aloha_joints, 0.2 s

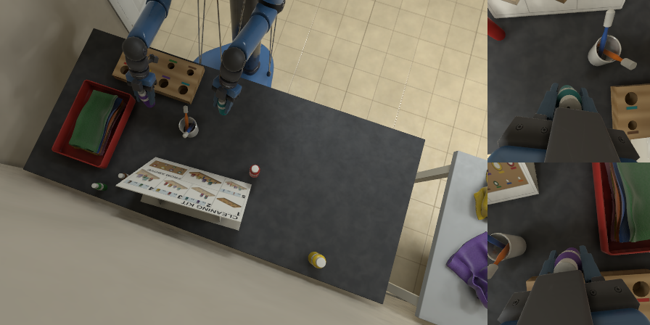R joints -28 10 99 -2 -84 4, 532 18 117, 39 17 -90, 41 -91 0, 42. L joints 14 -24 135 3 -86 -7, 366 274 132, 43 5 -90, 11 -99 0, 41. Torso joints 736. Base. Camera 627 601 1188, -13 -11 -98, -64 77 0
[0.242, -0.418, 2.358, 0.055, -1.498, -0.123, 0.44, -0.490, 0.178, 1.726, -0.030, -1.463, 0.066, 0.45, 0.736, 0.000, 0.000, 0.000]

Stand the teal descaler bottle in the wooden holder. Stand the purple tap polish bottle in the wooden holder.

[0.187, -0.425, 2.363, 0.043, -1.503, -0.086, 0.33, -0.507, 0.110, 1.828, -0.042, -1.505, 0.088, 0.35, 0.736, 0.000, 0.000, 0.000]
